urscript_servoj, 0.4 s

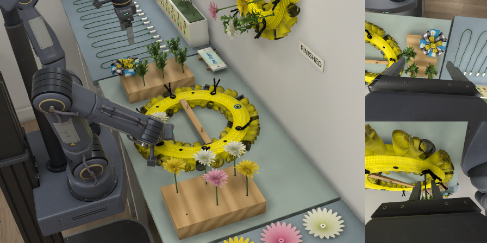R joints -4 -6 -17 140 39 44 -114, 301 -133 89, 25 69 -68, -94 35 1, 26. L joints 2 -8 5 99 -19 90 2, 325 301 235, 0 0 -100, 0 100 0, 110. Torso joints 455. Base. Camera 59 -1425 1136, 19 77 -61, 94 -31 -10
servoj([-0.0666, -0.0987, -0.3043, 2.4397, 0.6862, 0.7634, -1.9935]) # right
rq_move(196) # right
servoj([0.0415, -0.1402, 0.0795, 1.7327, -0.3388, 1.5637, 0.0425]) # left
rq_move(0) # left
set_torso([0.455])
set_base([0.000, 0.000, 0.0000])

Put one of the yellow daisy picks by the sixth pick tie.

servoj([-0.0452, -0.1526, -0.3119, 2.4193, 0.6190, 0.8258, -1.9411]) # right
